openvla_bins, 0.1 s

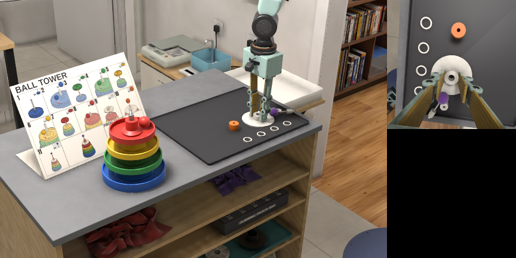R 237 -62 2091, -1 86 50, -62 -40 67, 36. Base. Camera 1888, 1 -86 -50

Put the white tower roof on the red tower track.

124 128 126 128 128 128 40 128 128 128
